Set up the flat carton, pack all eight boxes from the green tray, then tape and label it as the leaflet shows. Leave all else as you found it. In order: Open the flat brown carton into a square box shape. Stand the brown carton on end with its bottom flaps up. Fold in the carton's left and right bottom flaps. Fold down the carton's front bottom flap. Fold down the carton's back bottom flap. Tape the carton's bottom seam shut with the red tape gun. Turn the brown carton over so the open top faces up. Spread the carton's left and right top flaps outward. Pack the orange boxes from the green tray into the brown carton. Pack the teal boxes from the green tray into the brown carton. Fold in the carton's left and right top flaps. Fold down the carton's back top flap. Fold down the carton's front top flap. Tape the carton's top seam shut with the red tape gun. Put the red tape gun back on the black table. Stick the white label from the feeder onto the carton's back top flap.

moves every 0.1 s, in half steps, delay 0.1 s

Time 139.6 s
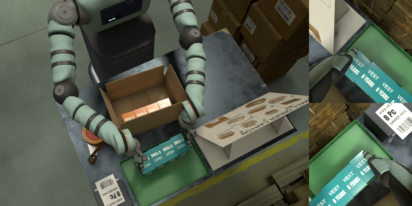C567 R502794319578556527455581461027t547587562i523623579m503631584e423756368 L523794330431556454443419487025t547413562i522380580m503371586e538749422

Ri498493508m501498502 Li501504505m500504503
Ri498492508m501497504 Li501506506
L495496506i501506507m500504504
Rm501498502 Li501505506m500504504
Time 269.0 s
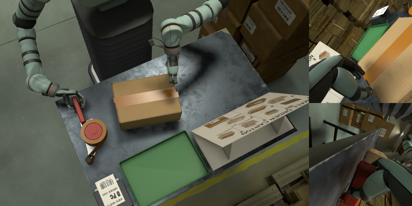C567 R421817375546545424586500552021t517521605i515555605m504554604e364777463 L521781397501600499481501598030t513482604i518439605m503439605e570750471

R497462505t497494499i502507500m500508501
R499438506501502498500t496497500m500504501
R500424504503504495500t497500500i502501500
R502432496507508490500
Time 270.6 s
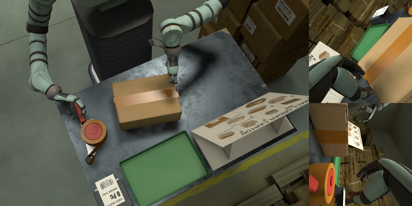C567 R429791355534557425584446497036t513514604i517563605m503563605e379785457 L521781396501600499481501598030t513482604i518439605m503439605e570750471

R513482466517522477500
R515484463517524477500
R520488456519524478500e536510470
R527500442519522478500e529504452
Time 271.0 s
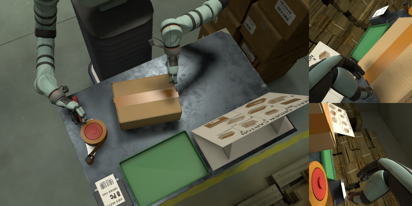C567 R431789348532561427573436478036t513514604i517564605m503563605e386787454 L521781397501600499481501598030t513482604i518439605m503439605e570750471

R534510425517522477500e539502439
R540518413517524477500e546498429
R544522408519524478500e547492421
R543524405519522478500e551486418
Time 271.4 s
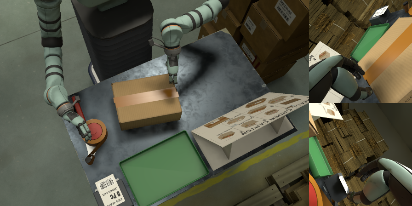C567 R439791332531566431555429457036t513514604i517564605m503563605e394788441 L521781396501600499481501598030t513482604i518439605m503439605e570750471

R542524409518522480500e567482421
R537518425515520483500e569480435
R530512445510514487500
R515506472508508493500
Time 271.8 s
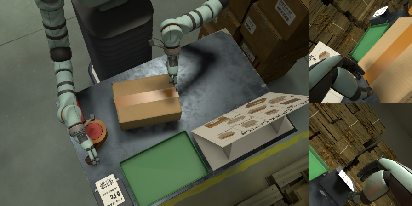C567 R448797312531570436536428440036t513514604i517564605m503563605e406784424 L521781396501600499481501598030t513482604i518439605m503439605e570750471

R503500493
hold
R499498502
hold
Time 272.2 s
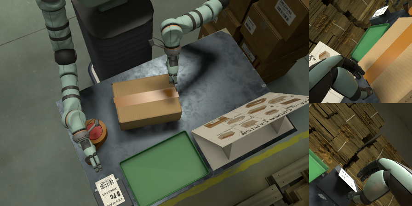C567 R450798309532571437531429436036t513514604i517564605m503563605e411782421 L521781397501600499481501598030t513482604i518439605m503439605e570750471

hold
hold
hold
R498494504
hold
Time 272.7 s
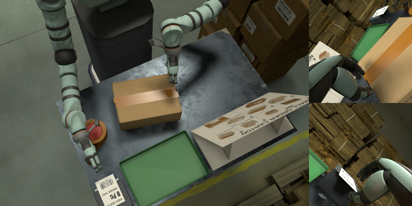C567 R450798308531571437531430436036t513514604i517564605m503563605e411782421 L521781396501600499481501598030t513482604i518439605m503439605e570750471

hold
hold
R509508480t500505500i500496500m500495500
R522518457
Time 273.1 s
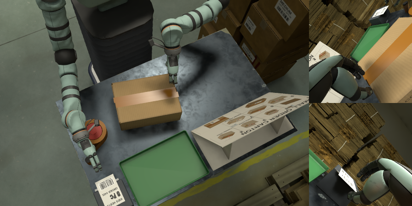C567 R450798308532571437531430436036t513515604i517563605m503563605e411782421 L521781397501600499481501598030t513482604i518439605m503439605e570750471

R521518455t500505500m500495500
R514514460t500504500i500497500m500495500e493464444
R510508469t500503500i500497500m500495500
R509502476t500503500m500495500
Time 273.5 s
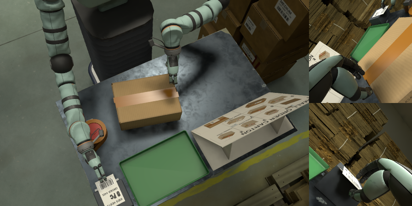C567 R454803298531571437531430436025t513520604i517559605m504557605e410776409 L521781396501600499481501598030t513482604i518439605m503439605e570751471

R509498484t500504500i500497500m500495500
R507498494i500497500m500495500
Rt500504500m500495500
Rt500504500i500497500m500495500
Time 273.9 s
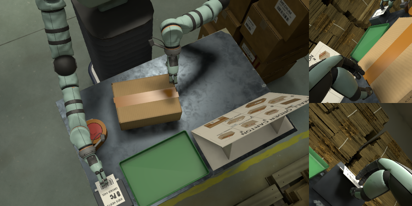C567 R456804295532571437531429436015t513524604i517555605m504550605e415772405 L521781397501600499481501598030t513482604i518439605m503439605e570751471

R499494502t500504500i500497501m500495500
Rt500504500i500497500m500500499
Rt500505500i500496500m500501499
Rt499500500i500495500
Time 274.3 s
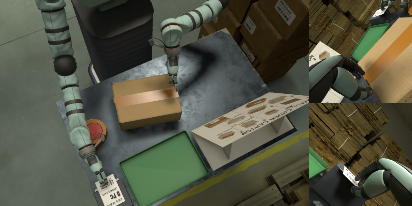C567 R456803295532571437531429436011t513527605i517552605m503549605e415772404 L521781397501600499481501598030t513482604i518439605m503439605e570751471

hold
Ri500495500
Ri500494500
Rt500503499i500499499
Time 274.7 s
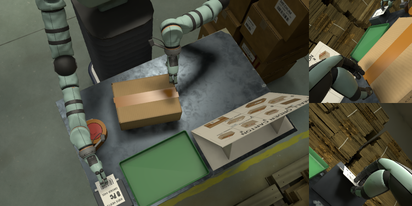C567 R456804295532571437531429436010t513526605i517547606m503549605e415772404 L521781396501600499481501598030t513482604i518439605m503439605e570751471

Rt501508498i500497498m500499499
R499486502t501510498i500497498 L497498501
R501474503t500507498i500496498
R502462505i500496499m500499500 L497496501
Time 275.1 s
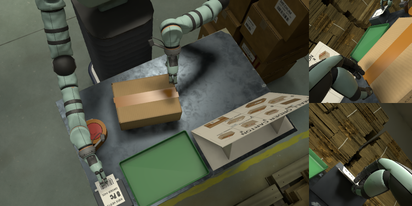C567 R456801295531571437531429436002t513533603i518545604m503549604e412772404 L521781396501600499481501598030t513482604i518439605m503439605e570751470

R503452508500498500500t500503499i500496499m500498500e490508508
R500438513t501504499i500495498e515514520
R495416520t501506498
R489404528m500498500
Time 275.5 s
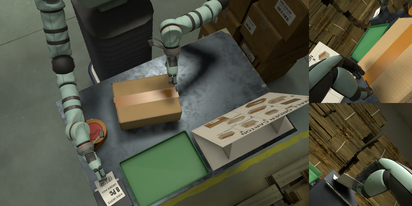C567 R457791296532571437532430436000t513534603i518543604m503547604e412774407 L521781396501600499481501598030t513482604i518439605m503439605e570751470

R490410537499496502500m500498499
R494422546497488501500i499496499 L499498502
R505444555498478499500e461512513
R517464563500470500500e448510512
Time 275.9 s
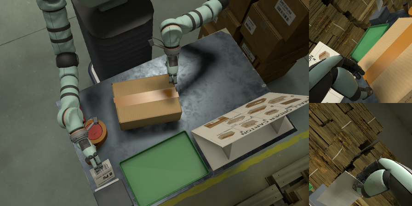C567 R455773305536571439535429439000t513535603i518543604m503546604e414777413 L521781396501600499481501598030t513482604i518439605m503439605e570751470

R524476568500466500500m500499500e447506509
R528480572500462500500e448504507
R530484573500460500500
R530486573500460500500i500495498
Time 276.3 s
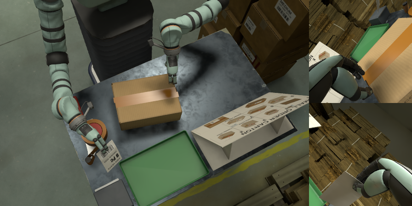C567 R460768320550571450550430449000t513534603i517543604m503546604e404779415 L520781396501600499481501598030t513482604i518439605m503439605e570751470

R534486575500460500500
R537490578500460500500
R539494584500460500500
R541498587500460500500t500506498
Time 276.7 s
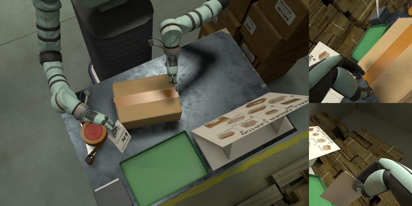C567 R468766337562571466562430465000t513534603i518543604m503547604e396780417 L521781396501600499481501598030t513482604i518439605m503439605e570751470

R543500588500460500500
R544500586500460500500m500498499
R544498586500460500500
R543500588501462498500
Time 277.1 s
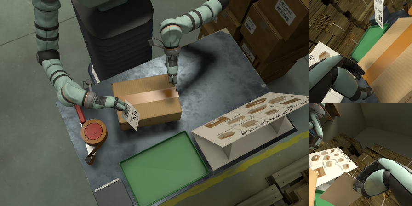C567 R479765359569571487570430487000t513535603i518543604m503546604e393780419 L521781396501600499481501598030t513482604i518439605m503439605e570751470

R546502592501464498500t501506498
R550502593500464500500
R551504594500468500500
R551506590500472500500
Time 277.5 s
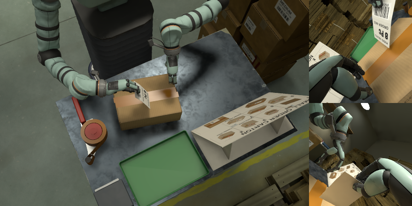C567 R488766377570571503571430503000t513535603i518543604m503546604e394781420 L521781396501600499481501598030t513482604i518439605m503439605e570751470

R543504575500478500500
R531502556501484498500
R515500529501490498500
hold
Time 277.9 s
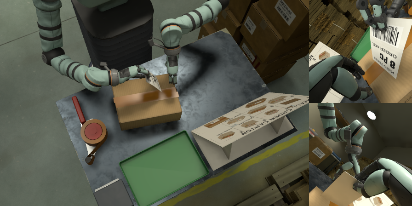C567 R496767391570571513570429513000t513535603i518543604m503546604e398782421 L521781396501600499481501598030t513482604i518439605m503439605e570751470

R499498502
hold
hold
R498506504500494500500
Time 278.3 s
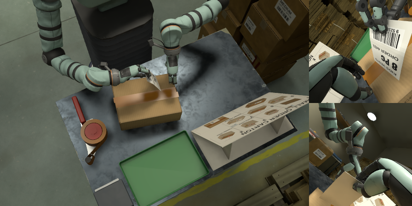C567 R496767391569571514569429513000t513535603i518543604m503546604e398782421 L521781396501600499481501598030t513482604i518439605m503439605e570751470

R497518503500488500500 L495498502500498500500
R488528501500490500500 L489500499
R481534498500494500500 L486502498
R470538497 L473506496
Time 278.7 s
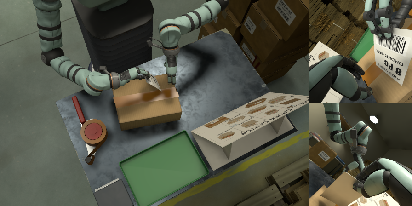C567 R494772391569570518568429518000t513535603i518543604m503546604e397782421 L519782396501600499480501598030t513482604i518439605m503439605e569751470

R462538496 L459512494
R462540496e480504519 L448520494
R467544496e485504519 L442524491
R473544496e487502514 L447526491
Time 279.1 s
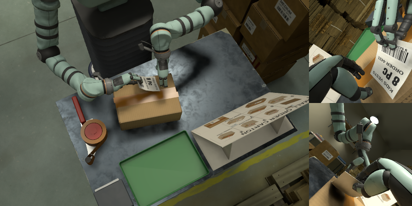C567 R487782390569570519568429518000t513534603i518543604m503546604e392783425 L510786394501600499480501598030t513482604i518439605m503439605e563754465

R479540497e491502511 L457526493
R489532499 L472524498
R495520502 L485522500
R499508502 L495516502
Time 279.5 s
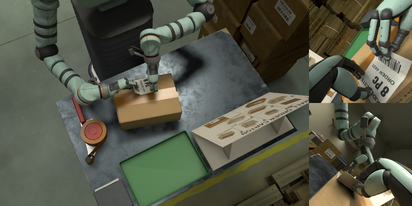C567 R483791389569570519568429518000t513534603i518543604m503546604e390783428 L501793392501600499480501598030t513482604i518439605m503439605e555759461

R501500503 L498512504
R501498503
hold
Lt500499500
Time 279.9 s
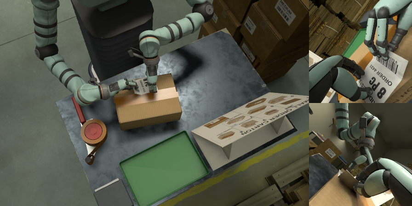C567 R483791389568570519568429518000t513534603i518543604m503546604e390783428 L501794393501600499480501598030t513482604i518439605m503439605e555759462

Lt501495500i500503500m500502500
Lt501490498i500506499m500503499
L501504503t501487498i500508499m500504499
Lt501490498i500506499
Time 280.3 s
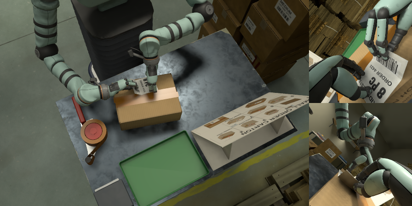C567 R483791389568570519568429518000t513534603i518543604m503546604e390783428 L501794393501600499480501598024t513478604i518442605m503441605e555759462

R501498503 Lt500497500i500502500m500501500
R501498503m500499500 Lt500503501i500499501m500499501
L500500504t500505502i500498501m500498501
Lt499506502i500497501
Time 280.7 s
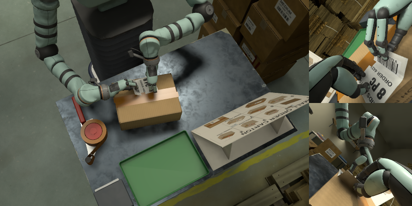C567 R483791389568570519568429518000t512534603i518543604m503545604e390783428 L501794392501600499480501598016t513473603i518445604m503442605e555759462

Lt499506501i500497500m500498500
L502502501t499507501i500496500
R501496503499504502500 L503502499
R501496503499506502500 L503500497
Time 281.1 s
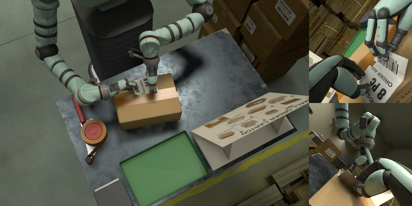C567 R483791389568571518569429517000t512534603i518543604m503545604e390783428 L501794392501600499480501598022t513475603i518441605m503440605e555759462

R501496503498506499500 L505500494
R499496502498506499500 L505500494t499506501i500499500m500499500
R500496500500506500500 L505500494t499505501i500499501
L504500495t498504501
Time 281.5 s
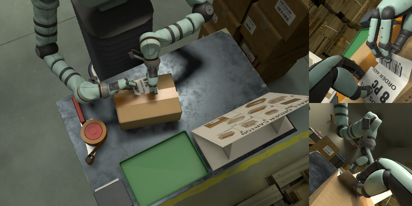C567 R483791389569571515569429514000t513534603i518543604m503545604e390784430 L502794390501600499480501598029t514482604i518440605m503440605e555758461

R500496500500502500500
hold
Lt497501500
hold
Rt500503499i500498499 L503502503t496501500
Rt499500500i500499500m500499500 L502502510
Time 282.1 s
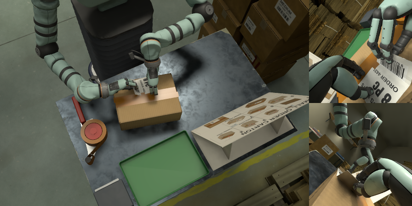C567 R483791389569571514569429514000t513534603i518543604m503545604e390784431 L502794390501600499480501598031t514483605i518440606m503439605e555758461

Rt500499500i500501500m500501500 L500502513t496501500
R501496503t500498500i500502500m500502500 L500504515
Rt500498500i500503500m500503500 L501504518t497503500
Rt500497500i500504500m500504500 L500504520
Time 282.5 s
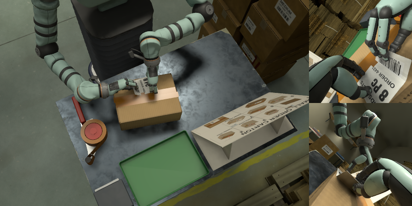C567 R483791389569571514569429514001t513532603i518545604m503547604e390784431 L502794392501600499480501598029t512479604i518437606m503439605e555759462

R497496503t500495500i500504500m500504500 L496504518t498505500i500503499
R491496500 L489506515t499505500
R483496499m500502500 L483504508t500506501i500504499
R473494496t499499499 L475504502t501507501i500503499
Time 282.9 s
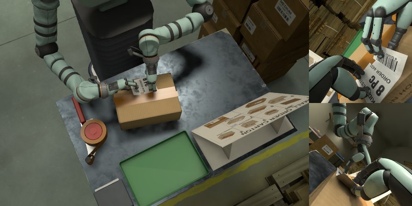C567 R482791389569571514570429514010t514527604i518549604m503551604e388784431 L500794394501600499480501598028t510479603i518439605m503439605e554760462

R469494495 L473504496t502507501
R471496496t498501499 L474504495t502507501i500500501
R479496497 L482504496
R490494498t498502499 Li500499500
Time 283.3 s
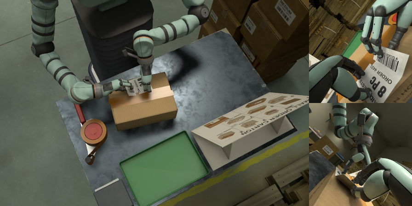C567 R477791388569571514569429514011t514526603i518549604m503551604e386783431 L495794393501600499480501598030t511483604i518441605m503439605e550761460

Rt499503499 Lt502504501i500498500
Lt503503501
hold
R487492499t499502500 L495504502
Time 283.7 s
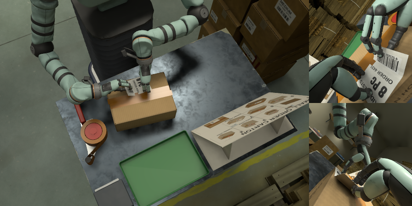C567 R476790387569571514569429514009t513528602i518549604m503551604e385783431 L494794393501600499480501598031t512483604i518439605m503439605e550761459

R467484496t500499501i500503500m500501500 L483504499502500501500e490496489
R451476493t500498502i500504501m500502501 L473504496t504502501
R444468492t500497502 L466504493502500501500t506502501
R444462492t500498501i500502501 L464504492t507502501
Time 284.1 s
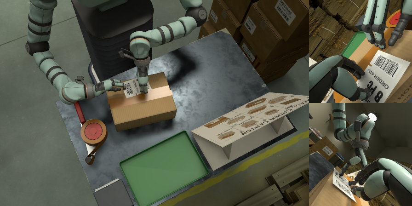C567 R468787386569571514570430514012t513527604i518552605m503552605e380781431 L491794391501600501480500598031t510483604i518440605m503439605e547760457

R445460490i500501500 L461504493
R451460491t500499500e474488499 L465506495500500500500
R457464493 L472506494t506501500
R471474496 L479506497
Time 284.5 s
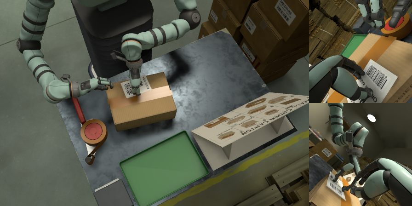C567 R457778384569571514570429514015t513526604i518553605m503553605e373778431 L483794389501600501481499598032t512484605i517440605m503439605e541761454

R487488499 Lt505499500
R497496501
L499504502t503498501
Lt502497501
L497500501t502497500
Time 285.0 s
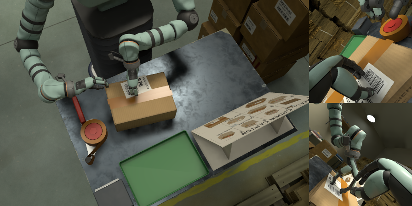C567 R454776383569571514569429514015t513525604i518553605m503553605e370777431 L482794389500600501481499598032t515484605i518440605m503439605e539761452

L495490502t502497500i501499501
L484484501498496499500t501497499
L469486501496492498500t498499499i500501500
L469496501494492499500t497500499i499501499
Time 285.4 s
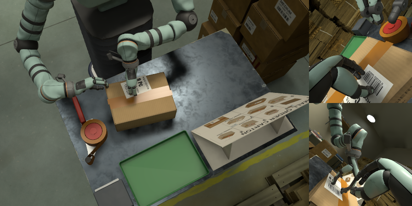C567 R454776383569571514569429514015t513525604i518553605m503553605e370777431 L479792388501600501479499598030t516481605i518439606m503439605e534761451

L479508503496494500500
L491512505
L499510502e499496497
L502506501
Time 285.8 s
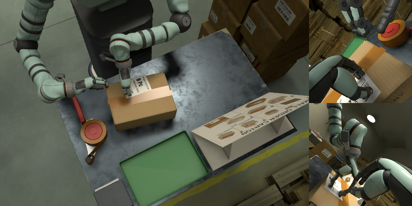C567 R453776383569571514569429514015t513525604i518553605m503553605e370777431 L474794389501600499475501597030t513482604i517440605m503439605e531762451

hold
hold
hold
R500486500t500494500i500506500m500506500 L505482503t500508501i500493500m500493500
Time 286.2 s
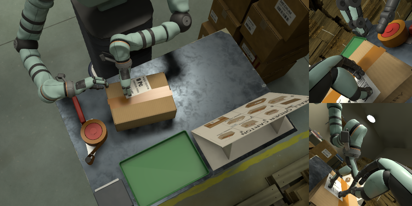C567 R454776383569571514569429514015t513525604i518553605m503553605e370776431 L474794388501600499475501597030t513482604i517440605m503439605e532761451

R499474502t500489500i500512500m500512500 L510460507498498499500t500515500i500488500m500488500
R493466506t500484500i500516500m500516500 L526444514498492499500t500518500i500483500m500483500
R488464508t500482500i500518500m500518500 L544438525498488499500t500518500i500482500m500482500e516504509
R481464509t500481500i500518500m500518500 L561444535500484500500t500517499i500483499m500482500e534498511
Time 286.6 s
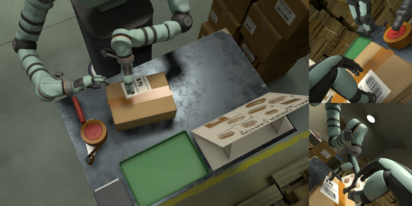C567 R452770383569571514570430514046t512510605i518569605m503569605e369775430 L480784391501600498470502595065t513500605i517422605m503422605e534762452

R477468507t500482500i500518500m500518500 L576454541501480498500e558482509
R475470506t500485498m500515500 L584458543501478498500e566478510
R475470506i500508499 L585460541500478500500i500498500e568474514
R476472509 L582460542500478500500e583446507
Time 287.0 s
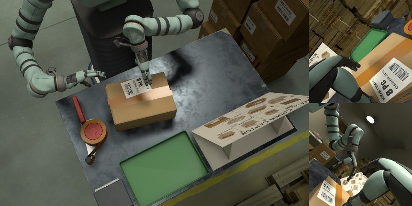C567 R446764384569571514570430514080t512491604i518587605m503588606e365773430 L497775400501600498456502590081t513510603i518411604m503411605e548758455

R476472509 L580460541501480498500e592412501
R480476506 L567466535503482499500e581406502
R486482507 L551474528503486499500e559422505
R491488505 L529484518503492499500
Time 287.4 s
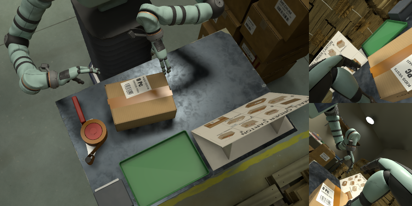C567 R442759385569571514570429514080t512490603i518588605m503590605e362771431 L510768406501600498445502584081t513511603i517412605m503410605e562744456

hold
hold
hold
hold
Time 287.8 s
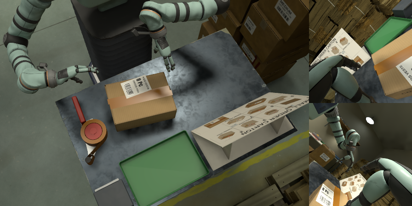C567 R441759385569571514569429514080t512490603i518588605m503590605e362771431 L512767407502600499444501583081t513511603i517412605m503410605e566739456

hold
hold
hold
L501498503
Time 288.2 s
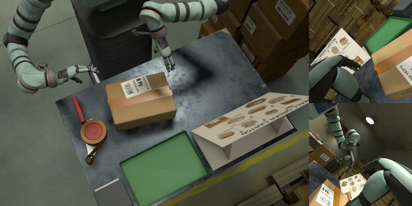C567 R441759385569571514569429514080t512490603i518588605m503590605e362771431 L512767408502600499444501583081t513511603i517412605m503410605e566739456

hold
hold
hold
